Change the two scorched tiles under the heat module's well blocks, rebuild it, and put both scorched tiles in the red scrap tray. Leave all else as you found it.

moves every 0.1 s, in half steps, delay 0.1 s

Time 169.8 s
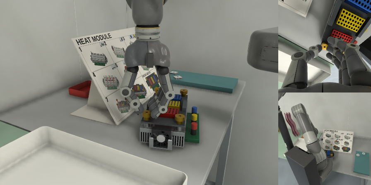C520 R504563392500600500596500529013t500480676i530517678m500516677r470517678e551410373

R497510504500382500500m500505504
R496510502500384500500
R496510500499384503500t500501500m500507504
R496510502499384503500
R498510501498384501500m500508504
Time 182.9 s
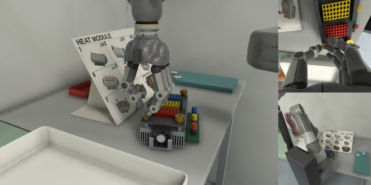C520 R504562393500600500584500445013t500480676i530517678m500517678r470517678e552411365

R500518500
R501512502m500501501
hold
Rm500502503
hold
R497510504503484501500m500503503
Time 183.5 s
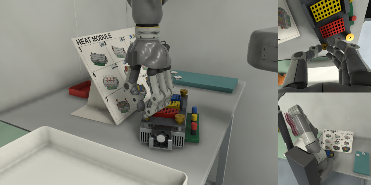C520 R504563393500600499579499439012t500480676i530517678m500516676r470517678e551412364

R497510504503442501500m500504503
R499510503501406502500m500504504
R499510503500390500500
R499510503500388500500m500504504
R497512504501388502500m500505504
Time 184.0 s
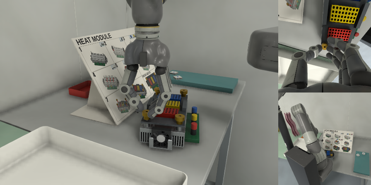C520 R504563392501600500600499504012t500480676i530517678m500516677r470517678e551409374

R497512504501388502500m500506504
R496512502499388503500
R498512501498386501500
R498512501498386501500m500508505
R497512499498388501500
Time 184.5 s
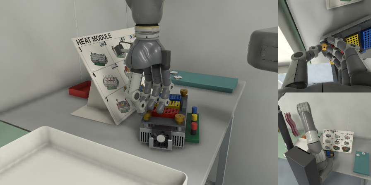C520 R504563393501600500547499588011t500480676i530517678m500514677r470517678e551408385

R498512501498388501500m500510505
R498512501498388501500m500511505
R498512501498388501500m500512505
R500512500498388501500m500513505
R500512500499388498500t500501500m500513505
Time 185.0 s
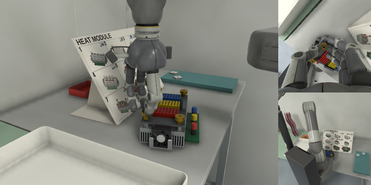C520 R504563393500600500448499585017t500480676i530517678m500520680r470517678e551407395

R499504503500388500500m500498499
R500504504498388501500t500500501m500493497
R500506504500388500500
R497506504500388500500t500500502
R496504502500388500500m500497498
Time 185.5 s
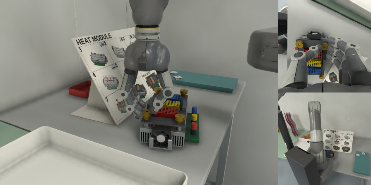C520 R504564393500600500400500498017t500481675i530517678m500521680r470517678e551408405

R497504504500388500500m500496498
R499506503499388503500t500500501m500496498
R498506501499388503500
R498506501500388500500m500495498
R496504502500388500500
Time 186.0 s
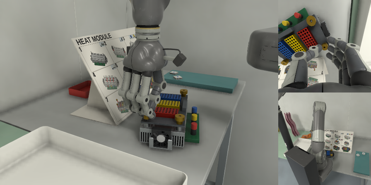C520 R504564393500600500452500413017t500480677i530517678m500520678r470517678e551410415

R498504501498388501500
R498504501498388501500m500494498
R498504501500388500500t500500499
R498504501500390500500m500493498
R498504501500402500500m500492498
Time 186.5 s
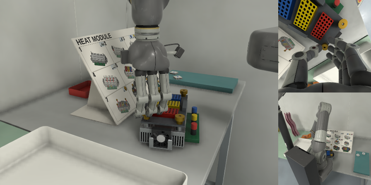C520 R504564393500600500551500414017t500480676i530517678m500520678r470517678e551414425

R499500503498440501500
R499494503m500492498
R498490501m500492498
R498486501t500501500m500492498
hold
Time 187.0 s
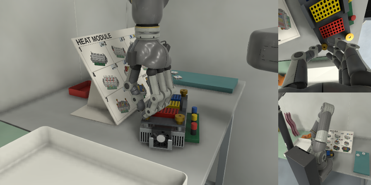C520 R504562393500600500578499437012t500480676i530517678m500515677r470517678e553414428

Rm500499500
R498500501m500503501
Rm500505501
hold
Rm500503501
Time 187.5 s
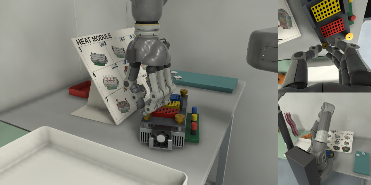C520 R504561393500600500578500438012t500480676i530517678m500515678r470517678e553414428

hold
hold
R502486508500516500500
R505476520500538500500
R508482534500562500500
R511494544500584500500
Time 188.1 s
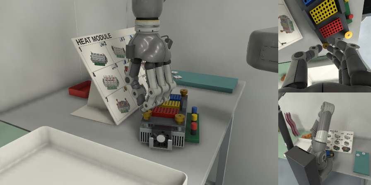C520 R505558396500600500564500423014t500480676i530517678m500517678r470517678e557411427

R512500550500594500500
R512500550502596499500
R512500550500598500500
R512500550500598500500
R513500552500596500500
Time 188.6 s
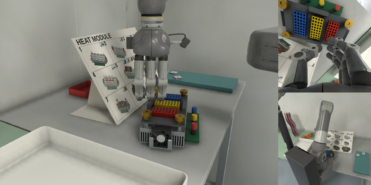C520 R508558409499600500479500402014t500480676i530517678m500517678r470517678e562407424

R513500552500596500500
R512500550500598500500
R512500550500598500500
R512498550500596500500
R512498550500596500500
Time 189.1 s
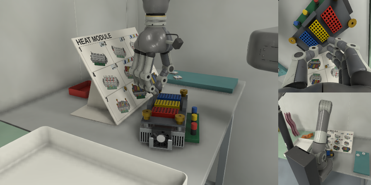C520 R511558423499600500409499459014t500480676i530517678m500517678r470517678e564405422

R513500552501596497500
R512500550499596498500
R511500548500596500500
R512502546502588499500
R508508534502566499500
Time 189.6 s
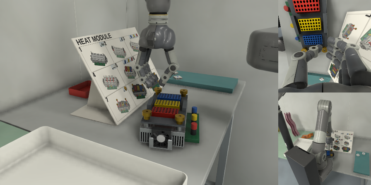C520 R514558437500600500412500548014t500480676i530517678m500517678r470517678e563405421

R505516522500542500500
R504512512500520500500
hold
hold
hold
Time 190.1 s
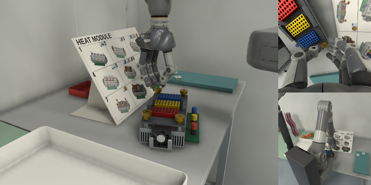C520 R515560441500600499429500571014t500480676i530517678m500517678r470517678e561406422

hold
hold
hold
R502510499501502502500
R502520499
R502522499
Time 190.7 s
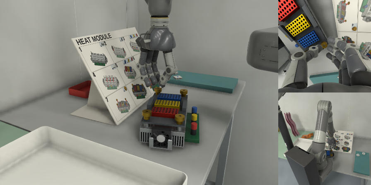C520 R515562441500600500430500571014t500480676i530517678m500517678r470517678e560407422

R500516500
R500508500
hold
hold
R500506500499452498500
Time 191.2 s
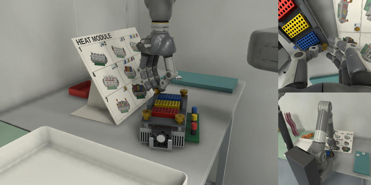C520 R515564441499600500430499571013t500480676i530517678m500517678r470517678e559408423

R500506500500406500500m500501500
R501506502500388500500
R501506502500386500500
R501506502500388500500t500500501
R501504502500386500500
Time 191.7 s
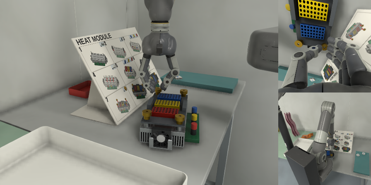C520 R515564441500600500400500491015t500480676i530517678m500518678r470517678e563409431

R499504503500386500500
R498506501500386500500m500499500
R498506501500386500500
R498504501500388500500
R498504501500388500500
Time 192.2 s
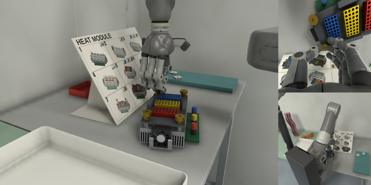C520 R515564441500600500460500408016t500480676i530517678m500519678r470517678e568412441

R500504500500386500500m500498500
R500504500500388500500e521520541
R500504500500396500500t500501499
R499502503500434500500
R500498500m500497500
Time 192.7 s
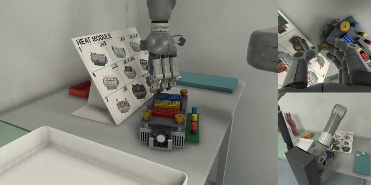C520 R515564441500600500555500417016t500480676i530517678m500519678r470517678e573415449

R500492500500516500500
R501486502500544500500
R500490500500572500500m500497500
R500496500500596500500m500501500
R498500501500608500500
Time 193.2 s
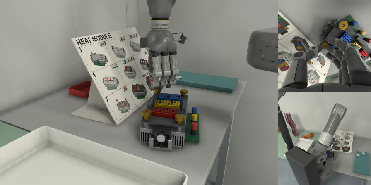C520 R515562441500600500521500402013t500480676i530517678m500516678r470517678e572412444

R500500500500610500500
R500500500500608500500
R502500499500608500500
R500498500500610500500
R500498500500610500500
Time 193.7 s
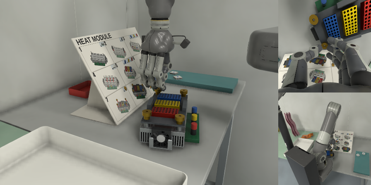C520 R515562441500600500426500433014t500480676i530517678m500518678r470517678e567409435

R500500500500610500500
R500500500500608500500
R500500500500608500500
R500500500500610500500
R500500500500610500500
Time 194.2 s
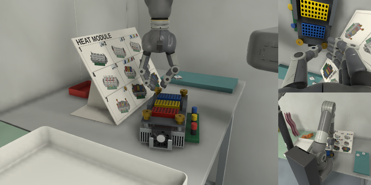C520 R515562441500600500405500531014t500480676i530517678m500518678r470517678e562407426

R500500500500608500500
R500500500500608500500
R500500500500608500500
R500500500502608499500
R502500499502608499500
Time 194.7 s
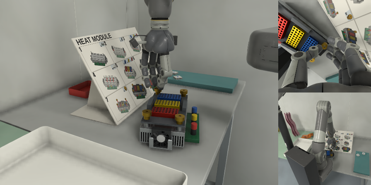C520 R515562441500600500480500598014t500480676i530517678m500518678r470517678e557407417

R502500499500608500500
R500500500500610500500
R500500500500610500500
R500500500500608500500
R500500500500608500500
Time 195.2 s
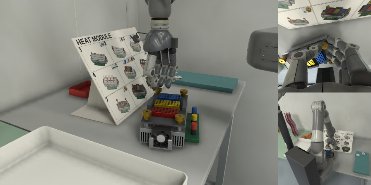C520 R515562441500600499575500566014t500480676i530517678m500518678r470517678e552408408

R500500500502608499500
R500500500502608499500e482508464
R500500500500608500500
R503500501500608500500
R502500499500610500500
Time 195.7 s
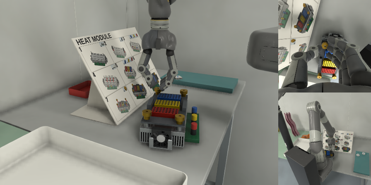C520 R515562442500600500595500468014t500480676i530517678m500518678r470517678e547410398

R499500498500610500500
R500502500500604500500
R500510500500566500500
R500518500502522499500
R501514502
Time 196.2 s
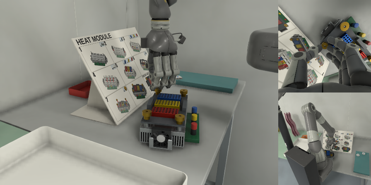C520 R515563441500600500540500409014t500480676i530517678m500518678r470517678e541415389

R501508502500498500500e492508497
hold
hold
R501506502500452500500
R501506502500402500500t500500501
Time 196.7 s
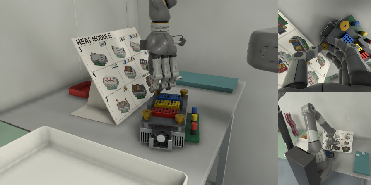C520 R515564441500600500545500410014t500480675i530517678m500518678r470517678e542415391

R501506502500386500500
R501504502502384499500
R500504500502384499500
R499506503500384500500m500499501
R499506503500384500500
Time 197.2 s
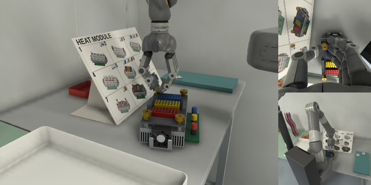C520 R515564441500600500600500495015t500480676i530517678m500518678r470517678e547410402

R499504503500384500500
R500504500500384500500
R500504500498382501500m500497500
R500504500498384501500e521496550
R498506501500384500500
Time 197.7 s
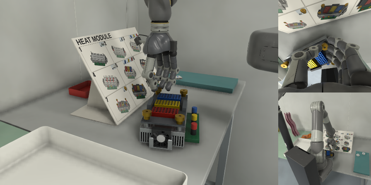C520 R515564441500600500551500586016t500480676i530517678m500519679r470517678e553408413

R500506500500384500500t500500499m500496499
R500504500500384500500
R500506500500384500500
R500504500500384500500m500496499
R500504500500384500500
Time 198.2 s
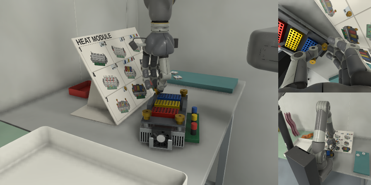C520 R515564441500600501448499585016t500479676i530517678m500518679r470517678e558408422

R500504500499384498500t500502500
R500504500499384498500m500496499
R500504500498384501500
R500504500498384501500
R501504502500384500500t500503500
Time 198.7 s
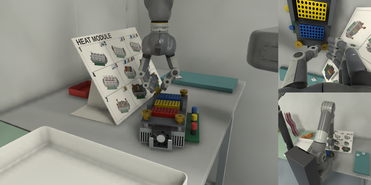C520 R515564441500600500400500494016t500479676i530517678m500518678r470517678e563409432

R500504500500384500500
R500504500500384500500
R501504502500384500500
R501504502500384500500m500495498
R498506501500386500500t500503499
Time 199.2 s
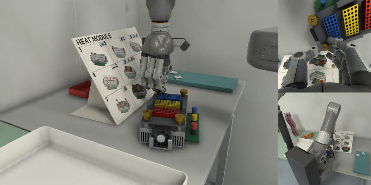C520 R515564441500600500459500409016t500480676i530517678m500518678r470517678e569412441

R498504501500388500500
R498504501500390500500
R498504501500394500500
R498500501500428500500
R498498501
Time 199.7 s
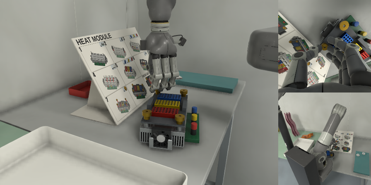C520 R515564441500600500554500416015t500480676i530517678m500519678r470517678e573415449

R498492501501510502500
R498486501501538502500m500494498e509490491
R500490500500568500500m500495499e502490486
R501496502498594501500t500499500m500500501e489488474
R498498501500606500500m500503501
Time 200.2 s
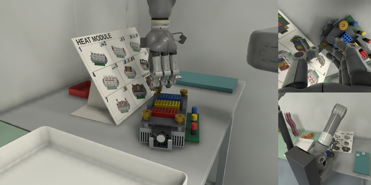C520 R515562441500600500523500403008t500482675i530517678m500513677r470517678e573412445

R500500500500608500500m500504501
R500500500500608500500
R500500500500610500500
R500498500500610500500
R500500500500610500500
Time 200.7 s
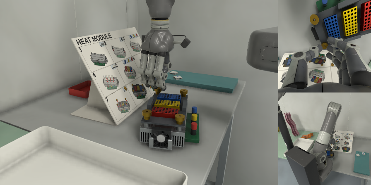C520 R515562441500600500427500431013t500481676i530517678m500517678r470517678e568409436

R500500500500608500500
R500500500500608500500
R502500499500610500500
R500500500500610500500
R500500500500608500500
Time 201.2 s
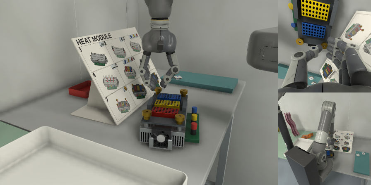C520 R515562441500600500404500530013t500481676i530517678m500517678r470517678e562407427

R500500500500608500500
R500498500500608500500
R500498500500608500500
R500500500500608500500
R500502500500608500500
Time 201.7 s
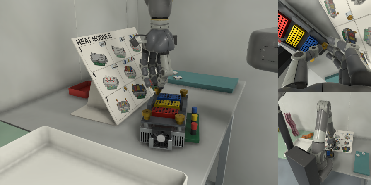C520 R515562441500600500478500597013t500481676i530517678m500517678r470517678e558407418

R502500499502610499500
R502500499502608499500
R500500500500608500500e486502473
R500500500500608500500
R501500502500610500500
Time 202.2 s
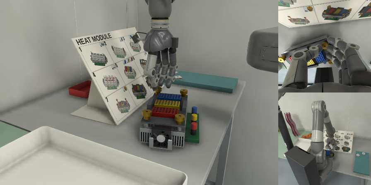C520 R515562441500600500573500568013t500481676i530517678m500517678r470517678e553407409

R500500500500608500500
R500500500500608500500
R500500500502610499500
R500500500502610499500
R499500498500608500500
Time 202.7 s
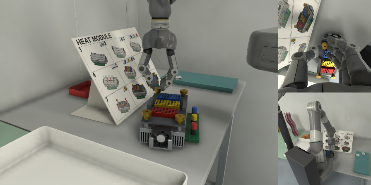C520 R515562441500600500595500470013t500481676i530517678m500517678r470517678e548410398

R500502500500608500500
R501502502500606500500e478516462
R500508500500570500500
R502518499500526500500e479518490
R503516501
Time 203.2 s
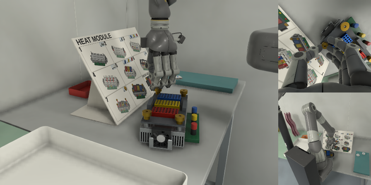C520 R515563441500600500541500409013t500481676i530517678m500517678r470517678e542414390

Rm500501501
R501508502t500499500
Rm500501502
R501508502502496499500m500502502
R501508502502460499500t500499501
R501508502500414500500m500502503
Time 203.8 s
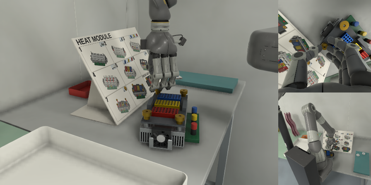C520 R515564441500600500544500410013t500480675i530517678m500517677r470517678e542414391

R501508502500390500500t500500501
R499508503500384500500m500503503
R499508503502382499500m500503503
R499508503501382502500
R499508503501384502500m500503503
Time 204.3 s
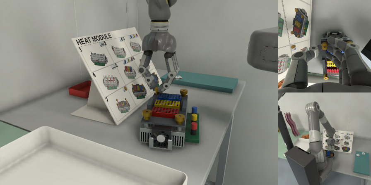C520 R515564441501600500600499491014t500480676i530517678m500517677r470517678e548410402

R499508503501384502500m500504503
R497508504500384500500
R498506501500384500500t500501499
R500504500498384501500m500498499
R502504499498384501500m500497499
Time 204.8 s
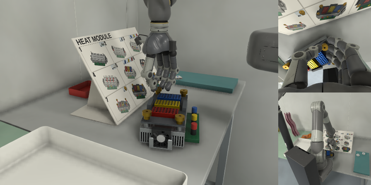C520 R515564441500600500554500584019t500480676i530517678m500522681r470517678e553408413

R501504502500384500500m500496498e523498545
R501502502500384500500m500495498
R501502502500384500500m500495498
R501502502500384500500m500494498
R501502502500384500500t500502500m500494498
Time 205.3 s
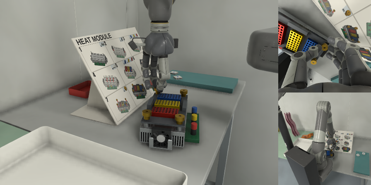C520 R515564441500600500451500587018t500479676i530517678m500521680r470517678e559408423

R501502502500384500500m500493497
R501502502500384500500
R501502502500384500500m500493497
R499502503500384500500t500503500m500492497
R499502503500384500500
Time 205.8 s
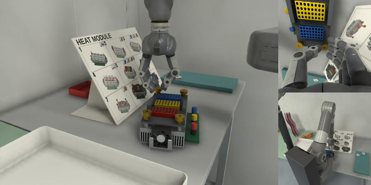C520 R515564441500600500400500498018t500479676i530517678m500520679r470517678e563409432

R499502503498384501500m500491497
R498504501498384501500
R499504503501384502500
R498502501501384502500m500490496
R498504501500386500500
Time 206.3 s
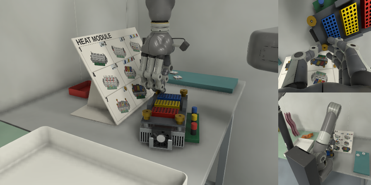C520 R515564441500600500455500411017t500480676i530517678m500520679r470517678e569412441

R496504502500388500500t500504499m500490496
R498504501498390501500
R498504501498390501500m500489496
R498500501500418500500
R498498501500462500500
